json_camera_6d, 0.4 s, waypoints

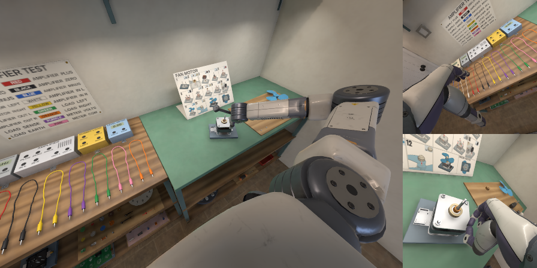R 172 -48 768, -3 61 79, 34 -73 59, 0, tips 17 37 106, 20 51 105, 6 45 64, -10 42 58, -22 41 52. L -518 190 130, 0 69 73, 59 59 -55, 96, tips 15 12 123, 21 -106 124, 4 -106 125, -13 -107 122, -28 -104 102. Base. Camera 611, 0 -69 -73
{"right": {"position": [0.172, -0.048, 0.768], "rotation": [-0.939, -0.287, 0.189, 0.342, -0.735, 0.586], "gripper": 0.000, "thumb": [0.017, 0.037, 0.106], "index": [0.020, 0.051, 0.105], "middle": [0.006, 0.045, 0.064], "ring": [-0.010, 0.042, 0.058], "little": [-0.022, 0.041, 0.052]}, "left": {"position": [-0.518, 0.190, 0.130], "rotation": [0.807, -0.430, 0.405, 0.591, 0.587, -0.554], "gripper": 0.096, "thumb": [0.015, 0.012, 0.123], "index": [0.021, -0.106, 0.124], "middle": [0.004, -0.106, 0.125], "ring": [-0.013, -0.107, 0.122], "little": [-0.028, -0.104, 0.102]}, "base": [0.000, 0.000, 0.000]}

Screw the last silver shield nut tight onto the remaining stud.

{"right": {"position": [0.172, -0.045, 0.769], "rotation": [-0.191, -0.747, 0.637, 0.979, -0.193, 0.067], "gripper": 0.000, "thumb": [0.018, 0.040, 0.105], "index": [0.019, 0.051, 0.106], "middle": [0.006, 0.045, 0.064], "ring": [-0.011, 0.042, 0.058], "little": [-0.021, 0.041, 0.053]}, "left": {"position": [-0.518, 0.189, 0.132], "rotation": [0.807, -0.430, 0.405, 0.590, 0.586, -0.555], "gripper": 0.096, "thumb": [0.015, 0.012, 0.123], "index": [0.021, -0.106, 0.124], "middle": [0.004, -0.106, 0.125], "ring": [-0.013, -0.107, 0.122], "little": [-0.028, -0.104, 0.102]}, "base": [0.000, 0.000, 0.000]}
